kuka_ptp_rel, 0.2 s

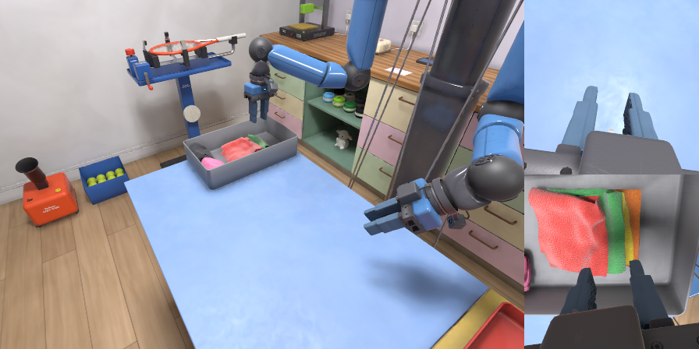R joints 33 -6 119 3 -109 53, 356 -382 144, 9 0 -100, -99 -10 -9, 37. L joints 20 -14 114 45 -82 -69, 435 178 148, 48 -57 -67, -77 -64 0, 30. Torso joints 777. Base. Camera 850 402 607, -42 -66 -62, -83 56 -3

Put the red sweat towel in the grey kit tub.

R: PTP_REL {A1 -1.89, A2 -0.08, A3 2.20, A4 0.75, A5 -0.80, A6 -1.77}
